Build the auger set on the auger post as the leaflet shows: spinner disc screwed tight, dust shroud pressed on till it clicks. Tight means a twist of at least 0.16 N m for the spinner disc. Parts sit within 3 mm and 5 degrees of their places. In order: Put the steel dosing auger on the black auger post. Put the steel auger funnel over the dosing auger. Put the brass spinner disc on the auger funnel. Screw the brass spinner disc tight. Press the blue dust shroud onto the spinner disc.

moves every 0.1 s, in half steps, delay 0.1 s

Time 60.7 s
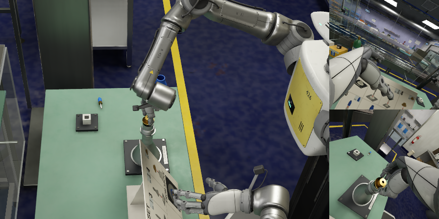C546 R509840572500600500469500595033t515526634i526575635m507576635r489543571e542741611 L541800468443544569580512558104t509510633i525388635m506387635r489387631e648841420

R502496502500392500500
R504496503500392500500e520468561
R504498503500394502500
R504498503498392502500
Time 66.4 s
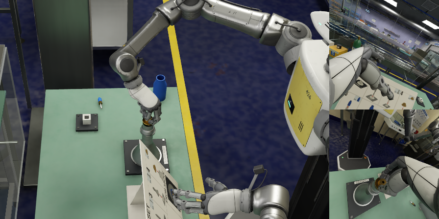C546 R509841572500600502564502423017t516533634i526565635m507566635r489547560e546760649 L541800468443544569580512558104t509510633i525388635m506387635r489387631e648841420

R501500504496608501500t500519494
R501500504498608502500t500519493
R504500503498608502500t500519493
R504500499498608502500t500519493i499491497
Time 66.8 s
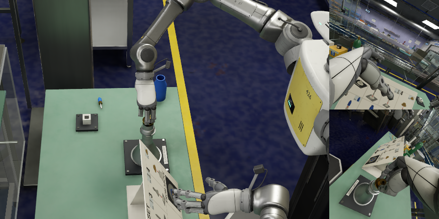C546 R509841572501600502488502401017t516533634i526565635m506566635r489547560e554748659 L541800468443544569580512558104t509510633i525388635m506387635r489387631e648841420

R504500499498586502500t500519494
R502498502500544502500t500519494
Rt500519494
R501498504500502502500t500519494
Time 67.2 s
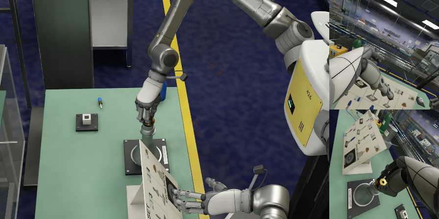C546 R509841572501600500443501418017t516533634i527565635m507566635r489547560e555733650 L541800468443544569580512558104t509510633i525388635m506387635r489387631e648841420

R503498505t500519494
Rt500519494
Rt500519494
Rt500511497i499495499m500495498
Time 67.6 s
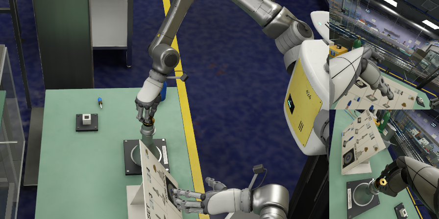C546 R509841572500600500442500419016t516533634i527565635m507566635r489547560e555733650 L541800468443544569580512558104t509510633i525388635m506387635r489387631e648840420

Rt500501500i500499500m500499500
R502498502500498500500t500499500i500501500m500501500
hold
R504500501500480500500t500500499i500501500m500501500
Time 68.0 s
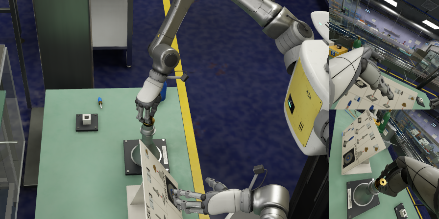C546 R509841572500600500442500418019t515531634i527566636m507567636r489547560e555733650 L541800468443544569580512558104t509510633i525388635m506387635r489387631e648840420

R504500499500438500500t500499500i500501500m500501500e493596562
R499500504500406500500t499496500i500505500m500505500
R499500508498396500500t499494500i500510499m500509499r500498505
R499500504498392498500t499494500i499509499m500509499
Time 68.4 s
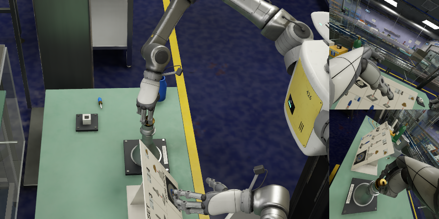C546 R510841572500600501479501402023t515529634i527568635m507569635r489547560e554748659 L541800468443544569580512558104t509510633i525388635m506387635r489387631e648841420

R502500500498392498500t500498500i499506500m500505500r500499506
R502498498500392498500t500501501i499501501m500501501r500499506
R502498498500394500500i500499501m500498501r500499505
R502496498502392500500i500498500r500499504
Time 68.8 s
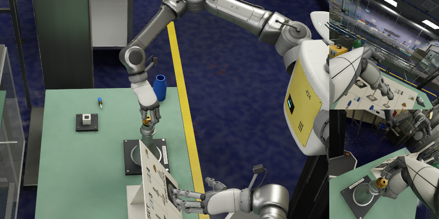C546 R509841573500600500565500424035t514525634i526577635m506577635r489544568e544763646 L541800468443544569580512558104t509510633i525388635m506387635r489387631e648841420

R502498498502392498500t500501500e465506388
R502498498502392498500
R502498498504392501500
R504496501504392503500
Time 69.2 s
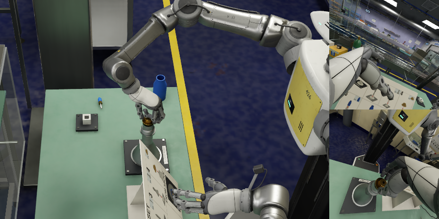C546 R509841572500600499599500484033t515526635i526575635m506575636r489544571e539764630 L541800468443544569580512558104t509510633i525388635m506387635r489387631e648840420

R504496501504392501500
R502496502504394501500
R502498502502392500500
R502498500502392500500e507454463
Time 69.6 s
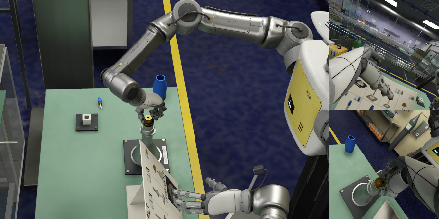C546 R509841572500600499580500560032t515526634i526575635m506575636r489544571e538760616 L541800468443544569580512558104t509510633i525388635m506387635r489387631e648840420

R502496502502392502500
R502496502502392502500
R502496502502392502500
R502496502502392502500
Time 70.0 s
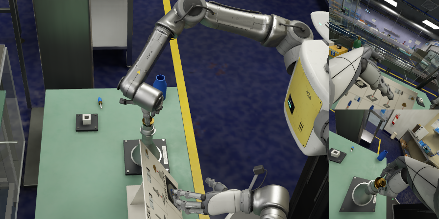C546 R509841572500600499501501600032t515526634i526575635m506575636r489544571e540747614 L541800468443544569580512558104t509510633i525388635m506387635r489387631e648840420

R502496502500392500500
R502498502500394500500e518460543
R502498502500394502500
R504496503500392502500
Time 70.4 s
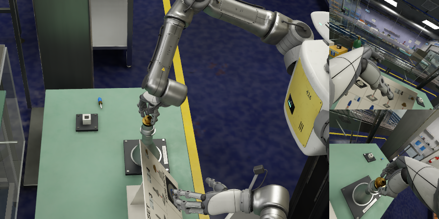C546 R509841572501600500429500570032t515526634i526575635m506575636r489544571e544738624 L541800468443544569580512558104t509510633i525388635m506387635r489387631e648841420

R504496503500392500500
R504498503498392500500e528486585
R502498502498392500500
R504496503498402500500
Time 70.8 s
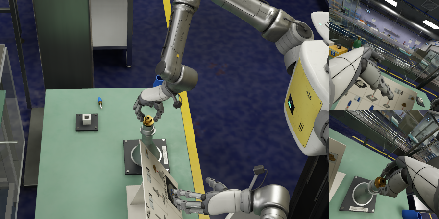C546 R509841572501600501400501496033t515526634i526575635m506575636r489544571e550735641 L541800468443544569580512558104t509510633i525388635m506387635r489387631e648841420

R503498505498422500500e522492546
R502498502496438499500
R504498501496442499500
R502496502496458499500e505480491
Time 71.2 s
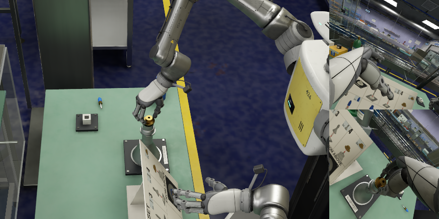C546 R510841572501600501418501443033t515526634i526575635m506576636r489544571e554732647 L541800468443544569580512558104t509510633i525388635m506387635r489387631e648841420

R498496502
R500498500498496502500
R504500501
hold
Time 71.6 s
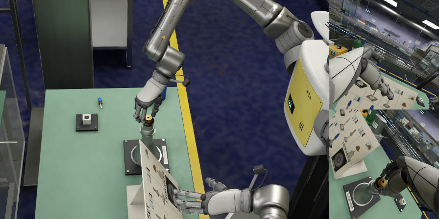C546 R509841572500600500427500432032t515526634i526575635m506575636r489544571e555730646 L541800468443544569580512558104t509510633i525388635m506387635r489387631e648841420

hold
hold
hold
R502498502
hold
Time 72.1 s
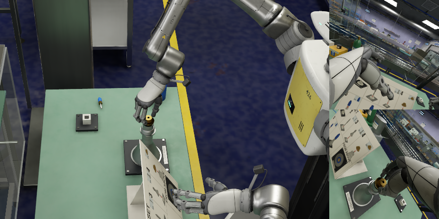C546 R509840572500600500427500432032t515526634i526575635m506575636r489544571e555730646 L541800468443544569580512558104t509510633i525388635m506387635r489387631e648840420

hold
Rt500501500m500499500
R504500501500502500500t501504500i500497501m500495500e497508504
Rt501506500i500496501m500494500e497514508
Ri500495500m500494500
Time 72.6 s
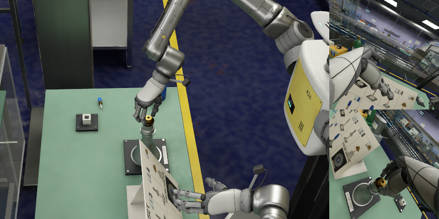C546 R509840572500600500426500433031t515527634i526575635m506574636r489544571e555731646 L541800468443544569580512558104t509510633i525388635m506387635r489387631e648841420

Rt501505500i500493500m500494500
R504498503500502500500t500502500i500493500m500494500
Rt500500499i500494500m500499500
Rt501506499i499497499m500497499
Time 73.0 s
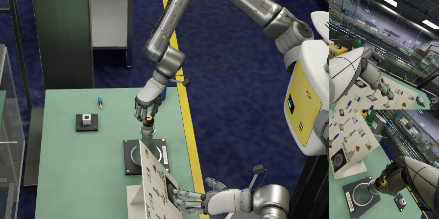C546 R509840572500600500425500433020t515531635i526567636m507567637r489544571e555731647 L541800468443544569580512558104t509510633i525388635m506387635r489387631e648841420

R502500500t502515496i499495498m500494497r500500498
R502500500500502500500t502522494i498492497m500491496r500500497
R504500503500506500500t502520494r500500497
R506500503500524500500t502520494i498490497m500490496r500500497
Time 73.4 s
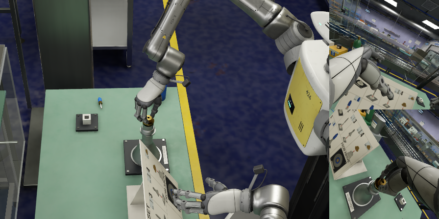C546 R509841572500600500425500434018t516533634i526567636m507567636r489544569e555732647 L541800468443544569580512558104t509510633i525388635m506387635r489387631e648841420

R504500503500546500500t502520494r500500497
R502500500500556500500t502522493i498489496m499489495r500500497
R502498500500570500500t502522493r500500497
R502500500502590500500t502522493r500501497e470510439
